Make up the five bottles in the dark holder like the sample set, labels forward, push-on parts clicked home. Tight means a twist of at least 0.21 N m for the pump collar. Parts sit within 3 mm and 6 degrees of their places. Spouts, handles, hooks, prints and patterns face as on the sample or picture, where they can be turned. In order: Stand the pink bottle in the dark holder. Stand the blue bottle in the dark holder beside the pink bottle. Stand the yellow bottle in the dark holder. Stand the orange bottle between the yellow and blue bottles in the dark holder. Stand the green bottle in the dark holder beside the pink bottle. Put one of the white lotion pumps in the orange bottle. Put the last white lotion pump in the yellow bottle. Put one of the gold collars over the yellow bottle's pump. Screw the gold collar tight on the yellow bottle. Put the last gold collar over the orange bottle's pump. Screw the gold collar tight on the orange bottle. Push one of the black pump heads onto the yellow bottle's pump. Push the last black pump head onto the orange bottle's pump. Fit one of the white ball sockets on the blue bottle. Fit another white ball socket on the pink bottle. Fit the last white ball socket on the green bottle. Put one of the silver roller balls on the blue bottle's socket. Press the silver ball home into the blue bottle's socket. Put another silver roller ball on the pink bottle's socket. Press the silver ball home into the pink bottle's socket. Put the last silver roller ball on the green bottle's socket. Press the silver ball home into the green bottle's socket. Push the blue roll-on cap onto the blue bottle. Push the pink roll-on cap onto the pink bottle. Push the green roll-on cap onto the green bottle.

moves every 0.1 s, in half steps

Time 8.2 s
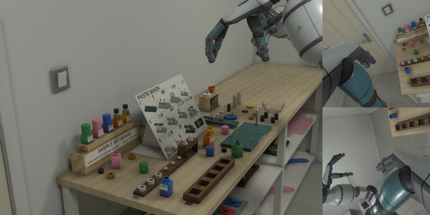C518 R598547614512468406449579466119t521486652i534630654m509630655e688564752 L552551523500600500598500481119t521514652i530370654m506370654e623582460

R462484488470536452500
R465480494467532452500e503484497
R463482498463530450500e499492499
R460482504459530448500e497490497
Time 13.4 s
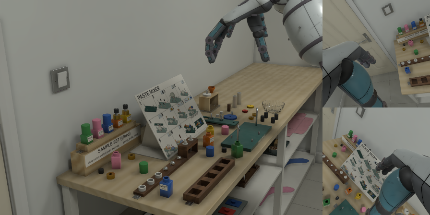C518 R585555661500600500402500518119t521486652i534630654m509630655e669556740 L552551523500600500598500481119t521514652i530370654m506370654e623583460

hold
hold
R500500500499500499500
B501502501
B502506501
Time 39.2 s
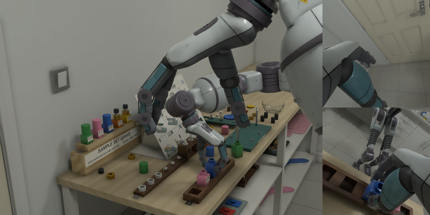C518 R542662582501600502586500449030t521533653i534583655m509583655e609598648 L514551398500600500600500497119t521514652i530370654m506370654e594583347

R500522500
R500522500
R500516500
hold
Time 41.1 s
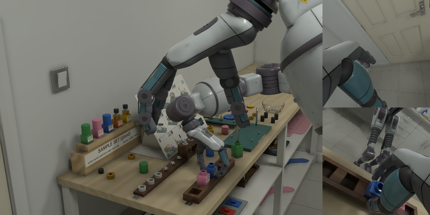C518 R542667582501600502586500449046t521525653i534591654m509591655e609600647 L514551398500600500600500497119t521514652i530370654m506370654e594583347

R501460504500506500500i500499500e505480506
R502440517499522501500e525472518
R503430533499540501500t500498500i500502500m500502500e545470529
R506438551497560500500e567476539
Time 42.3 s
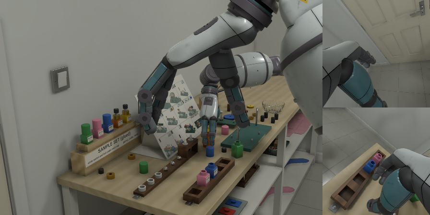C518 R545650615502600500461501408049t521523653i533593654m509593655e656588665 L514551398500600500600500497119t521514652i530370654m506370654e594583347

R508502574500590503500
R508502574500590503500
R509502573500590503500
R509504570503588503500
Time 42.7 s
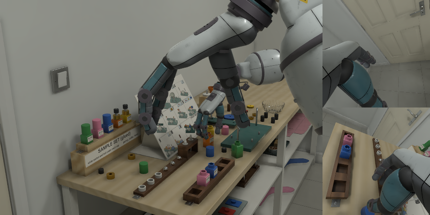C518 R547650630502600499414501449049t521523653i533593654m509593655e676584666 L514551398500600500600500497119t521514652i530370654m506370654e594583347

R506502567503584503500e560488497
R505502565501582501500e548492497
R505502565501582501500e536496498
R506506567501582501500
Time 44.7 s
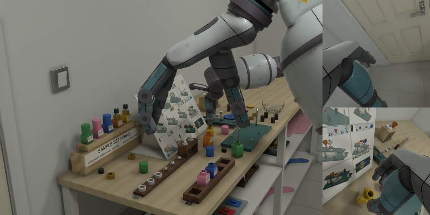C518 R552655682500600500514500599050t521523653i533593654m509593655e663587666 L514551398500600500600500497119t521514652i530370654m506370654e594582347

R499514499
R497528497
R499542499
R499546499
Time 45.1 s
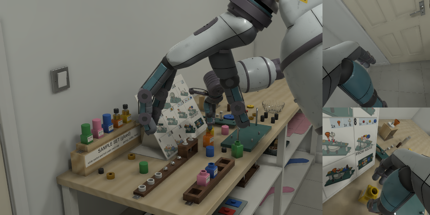C518 R552661682500600500514500599050t521523653i533593654m509593655e662588666 L514551398500600500600500497119t521514652i530370654m506370654e594582347

R500544500500500497500
R500534500t501503500i500499500m500498500
R500522500500500500500t501506500i500496500m500495500
R501514499t500509500i500492500m500492500
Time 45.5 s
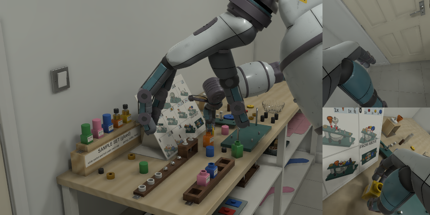C518 R552668682501600500514500599042t522527653i533590654m509589655e660590666 L514551398500600500600500497119t521514652i530370654m506370654e594582347

Rt500511500i500490500m500490500
R500502500t500510500i500489500m500493500
Rt500499499i500501500m500499499
Rt501512496i499497498m499495497
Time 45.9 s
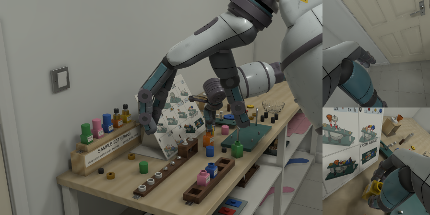C518 R552668682501600500514500599034t521531653i534585655m509584655e660590666 L514551398500600500600500497119t521514652i530370654m506370654e594582347

Rt502526492i499491497m499489495
Rt503534489i498485496m499484494
Rt503532489
Rt503532489i498483496m499483494
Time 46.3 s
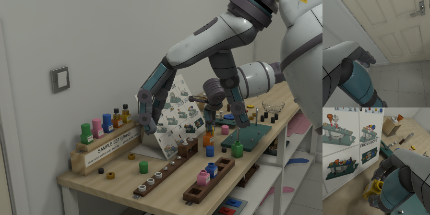C518 R552668682501600500514500599030t522534653i533585654m509584654e660590666 L514551398500600500600500497119t521514652i530370654m506370654e594582347

hold
hold
R500480500
R501458499500496500500
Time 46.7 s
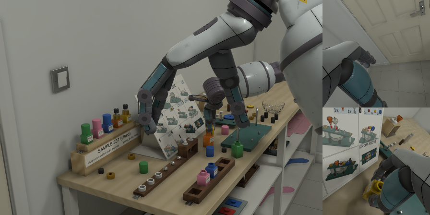C518 R552666682501600500514500599030t522534653i533584654m508584654e660590666 L514551398500600500600500497119t521514652i530370654m506370654e594583347

R502430490500488500500
R504416480500478500500
R505416461500458500500
R507432442500438500500
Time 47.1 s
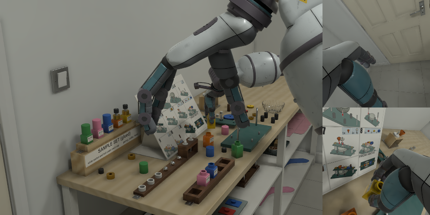C518 R552650676501600501492499600030t522534653i533584655m508584654e667586666 L514551398500600500600500497119t521514652i530370654m506370654e594582347

R508458431500424500500e576484501 Le501500501
R508478425499418501500
R508496420499410501500
R511506420499410501500
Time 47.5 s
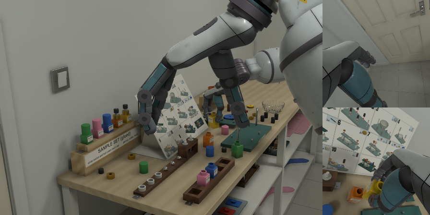C518 R554646661501600502439499579030t522534653i533584655m508584654e682583666 L514551398500600500600500497119t521514652i530370654m506370654e594583347

R508514423497414500500
R507514424497416500500e551494494
R507516424497416500500
R508516423496414501500
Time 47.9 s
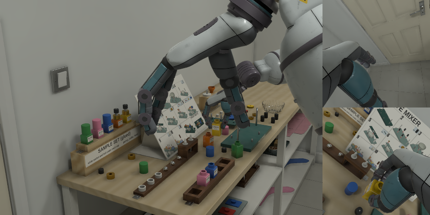C518 R555649646501600502405500531030t522534653i533584655m508584654e691581665 L514551398500600500600500497119t521514652i530370654m506370654e594583347

R508516423496414501500
R507516424496414501500
R507516424497416500500e487510504
R507516424497416500500
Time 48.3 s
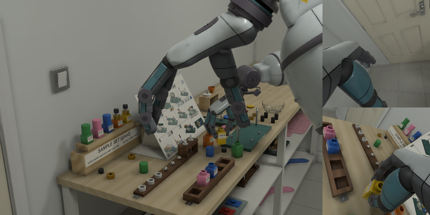C518 R557652630500600501404500472030t522534653i533584655m508584654e692580665 L514551398500600500600500497119t521514652i530370654m506370654e594582347

R504518424497416500500
R505522425497416497500
R505522431497422497500
R505522439497434497500
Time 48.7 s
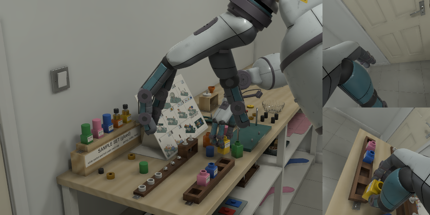C518 R559656615500600501434500425030t522534653i533584655m508584654e682583666 L514551398500600500600500497119t521514652i530370654m506370654e595582347

R504524456497454497500t502532489
R503524473499470499500
R502516487499486499500
hold
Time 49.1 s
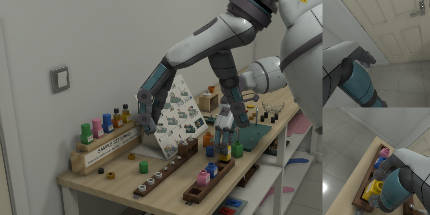C518 R559659610500600500449500414030t521534653i533584654m508584654e675585666 L514551398500600500600500497119t521514652i530370654m506370654e595582347

hold
hold
R499502501497498500500
R499506501497496500500
R499512501
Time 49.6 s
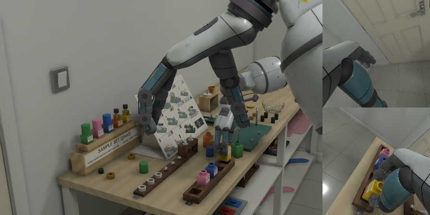C518 R559660610501600499450499413030t521534653i533584654m508584654e674585666 L514551398500600500600500497119t521514652i530370654m506370654e595582347

R500518500
R500520500
R500522500
R500524500
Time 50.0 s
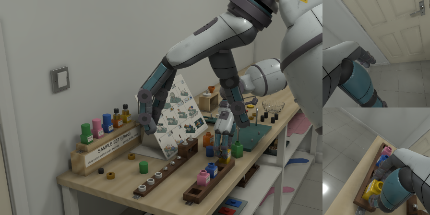C518 R559664611501600499451499413030t521534653i533584654m508584654e673585666 L514551398500600500600500497119t521514652i530370654m506370654e595582347

R500524500
R500516500
hold
hold
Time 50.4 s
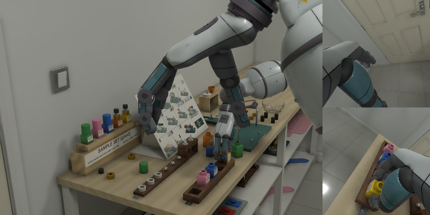C518 R559667610501600499451499413030t521534653i533584654m508584654e672586666 L514551398500600500600500497119t521514652i530370654m506370654e595582347

Rt501524493i499488497m500488496
Rt500508498i500496499m500496499
Rt500499500i500501500m499500500
Rm500501500
Ri500501500
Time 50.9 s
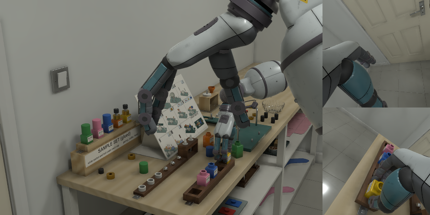C518 R559667610501600499451499413034t521531653i533586655m508585655e672586666 L514551398500600500600500497119t521514652i530370654m506370654e595582347

Rt500500499i500501500m500501500
Rt500498500i500503500m500503500
Rt500493500i500506500m500506500
hold
Rt501496500i500502500m501502500
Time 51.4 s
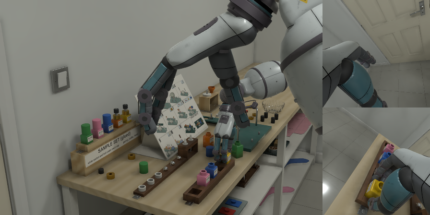C518 R559667611501600499451499413045t521526653i533591655m508591655e672586666 L514551398500600500600500497119t521514652i530370654m506370654e595582347

R500496500
R500480500
R500460503500502500500
R497436511500510500500
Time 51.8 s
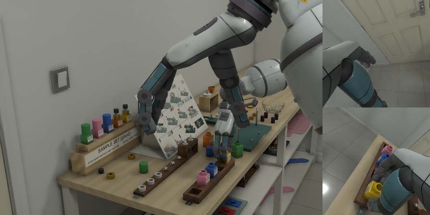C518 R559663611501600499450499413045t522525653i533591655m509591655e673585666 L514551398500600500600500497119t521514652i530370654m506370654e595582347

R496420522500524500500t500498501i500502500m500502500e533494500
R492422542500544500500e547494498
R487436560500560500500t500499500
R483460574500572500500
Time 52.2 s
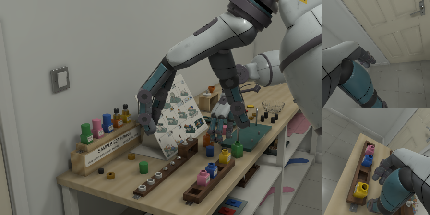C518 R557649619501600499428500430049t521523653i533593655m509592655e682583666 L514551398500600500600500497119t521514652i530370654m506370654e594583347

R483482580500576500500
R483500580501580501500
R482508578503580500500e524494497
R482512578503580500500e511496498
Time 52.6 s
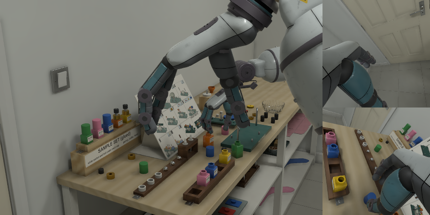C518 R554647635501600498402501478049t521524653i533593655m509593655e689581665 L514551398500600500600500497119t521514652i530370654m506370654e594583347

R482516581503580500500
R482520581503580500500
R480520580504578502500
R484524571503572500500
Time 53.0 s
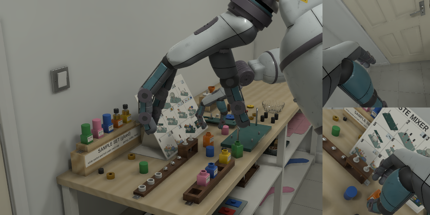C518 R550650651501600499406501534049t521524653i533593655m509593655e687581665 L514551398500600500600500497119t521514652i530370654m506370654e594583347

R486526559503560500500
R489526542503544500500
R493524528503528500500
R498516513
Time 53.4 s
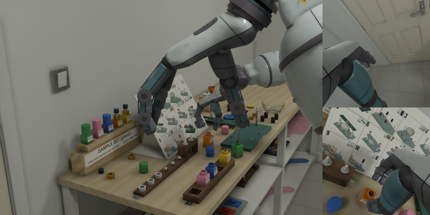C518 R547654661500600499422501563049t521524653i533593655m509593655e682582666 L514551398500600500600500497119t521514652i530370654m506370654e594583347

hold
R500502500501500499500
hold
hold
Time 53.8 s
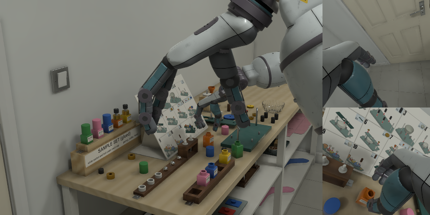C518 R547655661500600500423500564049t521524653i533593655m509593655e681582666 L514551398500600500600500497119t521514652i530370654m506370654e594583347

hold
hold
R501514499
R501528499
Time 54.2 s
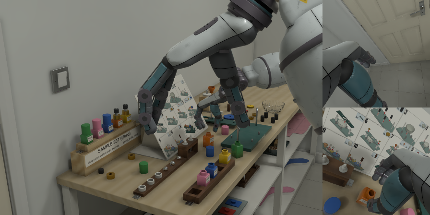C518 R548657661500600500423501564049t521524653i533593655m509593655e681582666 L514551398500600500600500497119t521514652i530370654m506370654e594583347

R501542499
R500546500
R500544500
R500534500t500502500i500498500m500498500
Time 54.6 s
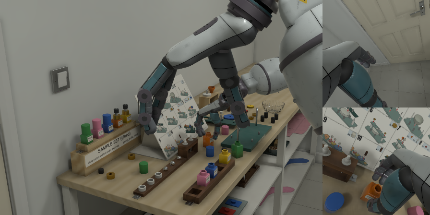C518 R548666661501600500423501564049t521524653i533593655m509593655e679583666 L514551398500600500600500497119t521514652i530370654m506370654e594583347

R500522500t500505500i500495500m500494500
R500514500t500508500i500492500m500491500
Rt500510500i500490500m500490500
R500502500t500510500i500490500m500495500
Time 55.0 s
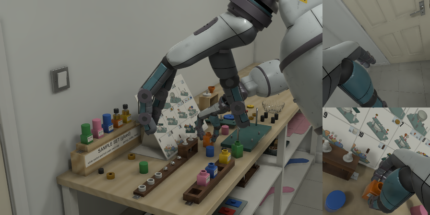C518 R548668661500600500423501564033t522531653i533584655m509584655e678583666 L514551398500600500600500497119t521514652i530370654m506370654e594583347

Rt500498500i500499500m500499500
Rt501511497i499495498m499494497
Rt502524493i499489496m499487495
Rt503534488i498484495m499484493
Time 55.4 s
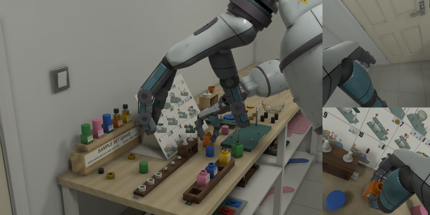C518 R548668661500600500423501564030t522532653i533583654m509583654e678583666 L514551398500600500600500497119t521514652i530370654m506370654e594583347

Rt503533489m499484494
Rt503533489i498483495m499483494
hold
hold
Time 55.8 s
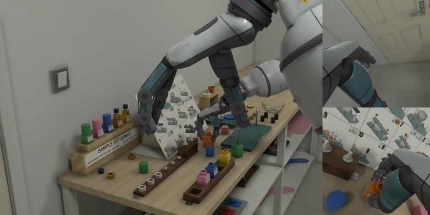C518 R548668661500600500423501564030t522532653i533583654m509582654e678583666 L514551398500600500600500497119t521514652i530370654m506370654e594583347

R500480497
R500458492
R502434469500498500500e511500501
R503424441500494500500e506504500
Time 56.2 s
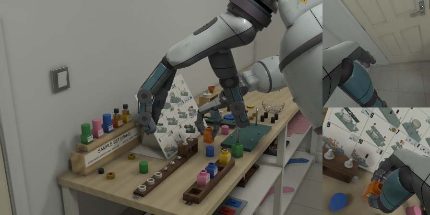C518 R548659657500600500423500563030t522532653i533583654m509582654e680583666 L514551398500600500600500497119t521514652i530370654m506370654e594583347

R503424411500492500500
R506436390500492500500
R505450374500492497500
R504456370500490497500
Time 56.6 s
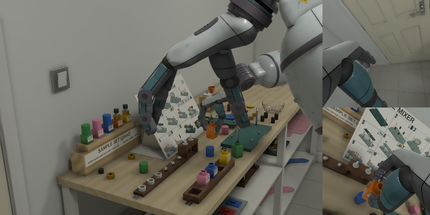C518 R549646635500600500419500559030t522532653i533583654m509582654e678583666 L514551398500600500600500498119t521514652i530370654m506370654e594583347

R504468367499490499500
R504480367499490499500
R505502369499492499500
R505526377499492499500
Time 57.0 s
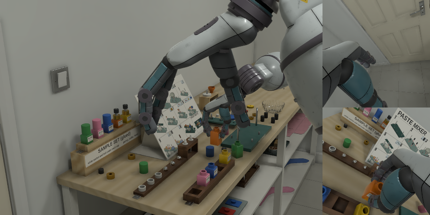C518 R550644608500600500416500554030t522532653i533583654m509582654e666586666 L514551398500600500600500497119t521514652i530370654m506370654e594583347

R504558402500492500500
R502578436e451516496
R502572469e472512496
R501550489
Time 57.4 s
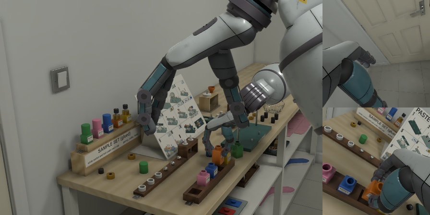C518 R550657597500600501414500551030t522532653i533583654m509582654e655590665 L514551398500600500600500497119t521514652i530370654m506370654e594582347

R503528497
hold
hold
hold
R500500500
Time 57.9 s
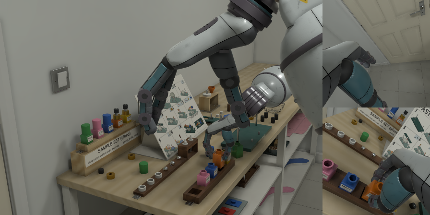C518 R550660596500600500414500551030t522532653i533583654m509582654e655591665 L514551398500600500600500497119t521514652i530370654m506370654e594582347

R499502501499498499500
R499502501499496499500
R497506500
R499512499500498500500
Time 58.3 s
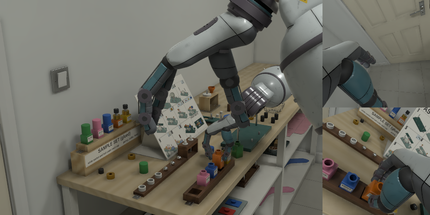C518 R550661596501600500413501550030t522532653i533583654m509582654e655591665 L514551398500600500600500497119t521514652i530370654m506370654e594582347

R500520500
R501522501
R500524500
R500524500
